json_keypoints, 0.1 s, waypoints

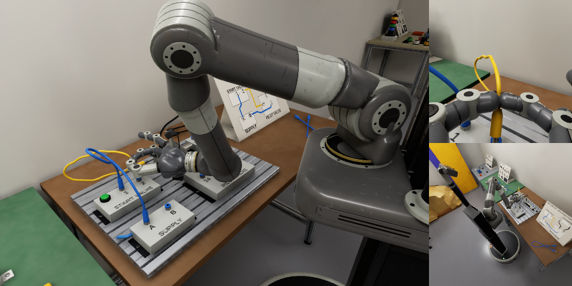R 641 61 131, 98 18 -7, 18 -98 0, 0, tips 0 -13 159, 30 94 176, 0 8 161, -30 94 177. Base. Camera 137 617 590, 34 -80 -50, -92 -39 -1
{"arm": {"points": [523.5, 40.3, 140.2, 639.6, 71.2, 131.4, 643.1, 51.6, 131.3], "thumb": [0.0, -13.1, 158.7], "index": [30.3, 94.2, 176.4], "middle": [0.0, 7.6, 161.1], "ring": [-30.3, 94.1, 176.6]}, "base": [0.0, 0.0, 0.000]}

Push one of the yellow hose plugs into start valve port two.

{"arm": {"points": [528.4, 41.2, 157.8, 644.4, 72.2, 149.0, 648.0, 52.6, 149.0], "thumb": [0.0, 2.7, 148.5], "middle": [0.0, -16.8, 143.4]}}
